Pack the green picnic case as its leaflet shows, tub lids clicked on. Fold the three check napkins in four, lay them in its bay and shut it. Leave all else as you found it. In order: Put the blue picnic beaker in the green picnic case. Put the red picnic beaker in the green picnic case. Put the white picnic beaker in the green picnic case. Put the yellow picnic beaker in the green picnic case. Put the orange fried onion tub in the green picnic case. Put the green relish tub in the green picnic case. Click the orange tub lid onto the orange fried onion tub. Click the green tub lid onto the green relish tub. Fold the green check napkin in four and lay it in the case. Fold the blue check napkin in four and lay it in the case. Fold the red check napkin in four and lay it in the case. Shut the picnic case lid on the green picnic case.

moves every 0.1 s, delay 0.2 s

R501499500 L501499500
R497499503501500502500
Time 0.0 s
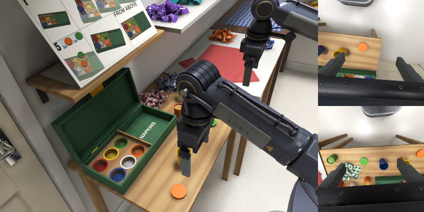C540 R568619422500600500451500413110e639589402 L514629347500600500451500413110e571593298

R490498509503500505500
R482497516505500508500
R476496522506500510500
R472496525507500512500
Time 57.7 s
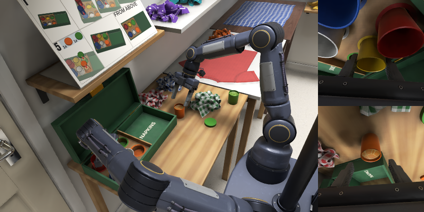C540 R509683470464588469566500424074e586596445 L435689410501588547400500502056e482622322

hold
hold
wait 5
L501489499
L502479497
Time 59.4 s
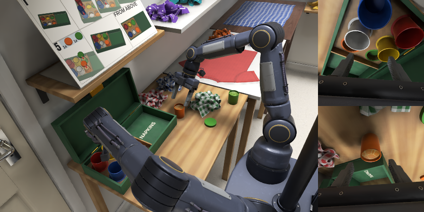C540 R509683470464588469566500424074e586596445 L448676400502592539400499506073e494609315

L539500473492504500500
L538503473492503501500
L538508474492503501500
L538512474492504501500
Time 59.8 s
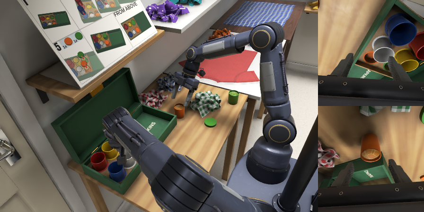C540 R509683470464588469566500424074e586596445 L464675389503596528401499511075e505601309

L538514475492504502500
L536514476492504502500
L537514475492504501500
L537514475492504501500
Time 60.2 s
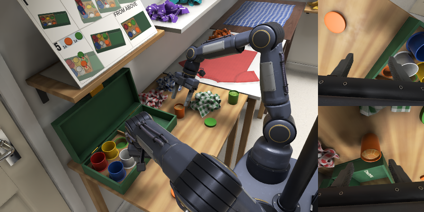C540 R509683470464588469566500424074e586596445 L480680379502599517401499516075e515596305

L533513478492504502500
L529512480493503501500
L522508485495502501500
L516505489497502500500
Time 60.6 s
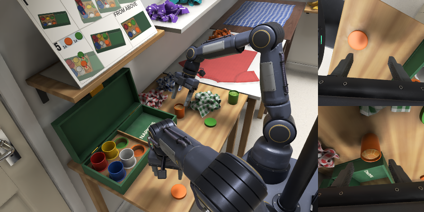C540 R509683470464588469566500424074e586596445 L495686370500600506402499522075e523594302

L508503494498501500500
L503501497
hold
hold
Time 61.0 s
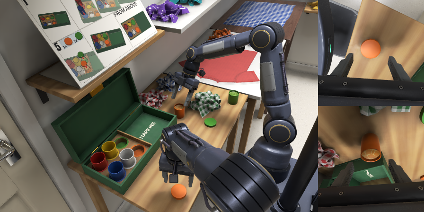C540 R509683470464588469566500424074e586596445 L502689366499600500403499524075e526593301

R499509498500500500497
R498519496
R497526495
R497523495501500500500
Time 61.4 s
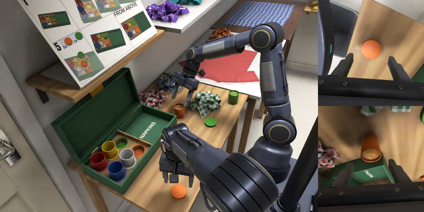C540 R509684470464588469566500424074e585596445 L502689366500600500403500524075e526593301

R498514497
hold
hold
R501499499
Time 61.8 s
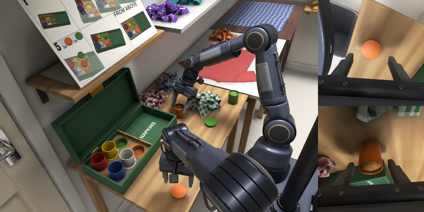C540 R507693468464588469566500425071e581598447 L502689366500600500403500524075e526593301

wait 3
R500499500500500500497
hold
hold
R501500499
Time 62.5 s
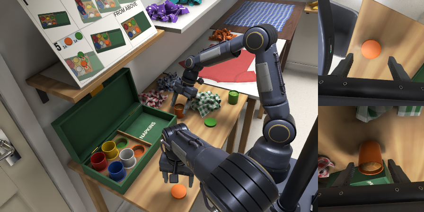C540 R507693468464588469566500424071e581598447 L502689366500600500403500524075e526593301

R501500499500500500497
hold
R501499500500500500497
hold
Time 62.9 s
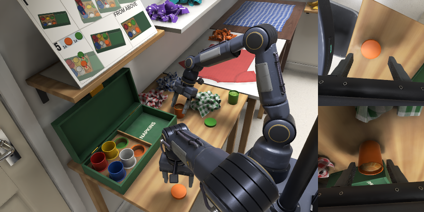C540 R507693468465588469566500424065e581598447 L502689366500600500403500524075e526593301

R501499499500500500497
R500499499
R500499499500500500497
hold
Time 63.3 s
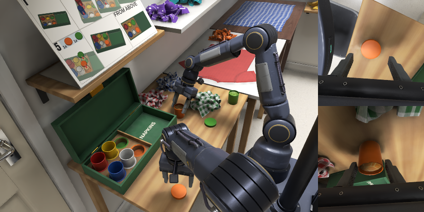C540 R508693468465588469566500424059e581598447 L502689366500600500403500524075e526593301

R501499499500500500497
hold
R501499500500500500497
hold
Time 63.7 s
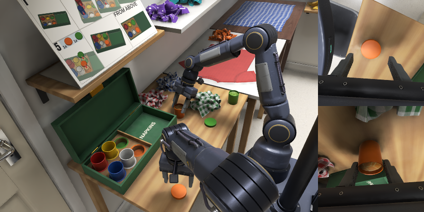C540 R507693468465588469566500424053e581598447 L502689366500600500403500524075e526593301

R500500500500500500497
hold
R501500499500500500497
hold
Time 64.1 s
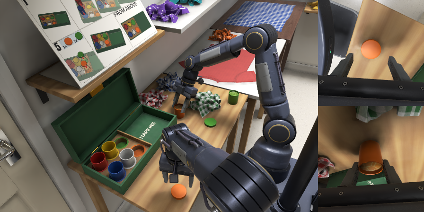C540 R507693468465588469566500424049e581598447 L502689366500600500403500524075e526593301

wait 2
R501491500
R501481500
R500469500
R500464499
R495465493
R488472485500499501500
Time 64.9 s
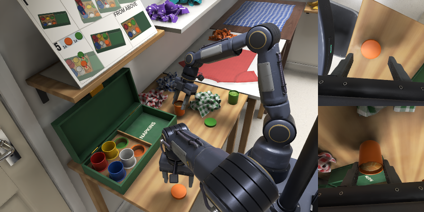C540 R508686468465588469565500424049e584597446 L502689366500600500403500524075e526593301

R481484477500498501500
R476493471500497500500
R475499468
R475500469500498500500
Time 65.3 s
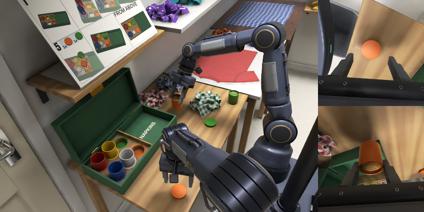C540 R503675463465588469566500425049e586595443 L502689366500600500403500524075e526593301

R476499470500498501500
R475499469500497501500e482501491
R475499469
R474499468500498500500
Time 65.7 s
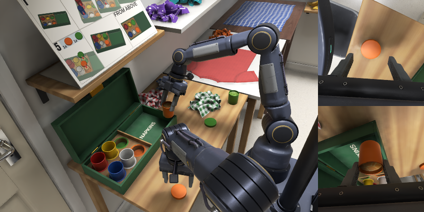C540 R493675450466588468569500428049e581595440 L502689366500600500403500524075e526593301

R476499470500498500500
R475499469500497500500
R475499469
R476499470500498501500
